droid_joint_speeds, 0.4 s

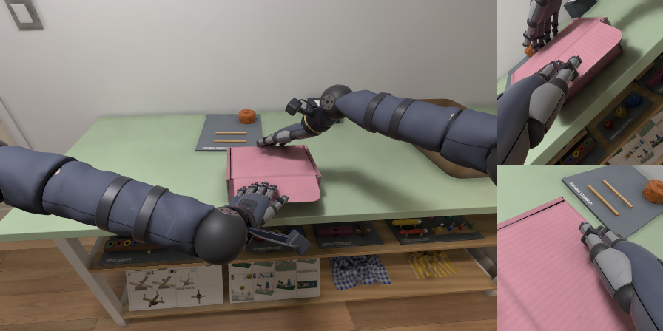R joints 101 30 -105 66 116 -53 9, 666 -113 878, -25 23 -94, 88 45 -12, 30, tips 55 104 75, 27 144 97, 4 154 102, -18 145 97, -40 123 85. L joints 100 20 -107 123 36 -72 103, 478 -51 844, 22 -16 -96, -92 28 -26, 30, tips 56 -104 74, 26 -143 97, 4 -153 102, -18 -145 97, -40 -123 85. Torso joints 543. Base. Head -3 36. Camera 137 -4 1270, 80 -4 -59, -5 -100 0

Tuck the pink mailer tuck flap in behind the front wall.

[0.00, 0.00, 0.00, 0.00, 0.00, 0.00, 0.00, 0.69, 0.000, 0.000, 0.000, 0.000, 0.000, 0.000, 0.001, 0.004, -0.005, 0.000, 0.000, 0.000, 0.000, 0.000, 0.000, 0.00, 0.01, 0.01, 0.00, 0.01, 0.01, -0.01, 0.69, 0.000, 0.000, 0.000, 0.000, 0.000, 0.000, 0.000, 0.000, 0.000, 0.000, 0.000, 0.000, 0.000, 0.000, 0.000, 0.000, 0.000, 0.000, 0.000, 0.00, 0.00]
